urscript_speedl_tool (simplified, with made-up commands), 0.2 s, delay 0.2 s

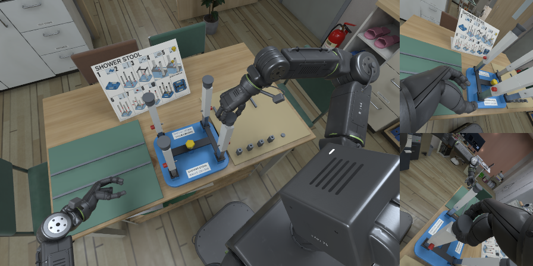R 105 550 347, 1 100 -3, -93 -1 -37, 27, tips 13 19 104, 20 59 105, 5 58 105, -9 36 47, -19 35 43. L -249 686 158, 86 44 26, 44 -39 -81, 36, tips 13 -15 104, 19 -63 106, 5 -64 105, -8 -34 55, -18 -33 50. Base. Camera 1683, 2 88 47, 100 -2 0

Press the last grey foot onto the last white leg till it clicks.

right: speedl(in_tool([0.000, 0.001, 0.050, 0.01, 0.01, 0.00]), a=5)
right: rq_move(217)
right: set_thumb([0.000, 0.000, 0.000])
right: set_index([0.000, 0.000, 0.000])
right: set_middle([0.000, 0.000, 0.000])
right: set_ring([0.000, 0.000, 0.000])
right: set_little([-0.001, 0.005, -0.006])
left: speedl(in_tool([0.000, 0.000, 0.000, 0.00, 0.00, 0.00]), a=5)
left: rq_move(141)
left: set_thumb([0.000, 0.000, 0.000])
left: set_index([0.000, 0.000, 0.000])
left: set_middle([0.000, 0.000, 0.000])
left: set_ring([0.000, 0.000, 0.000])
left: set_little([0.000, 0.000, 0.000])
set_base([0.000, 0.000, 0.00])
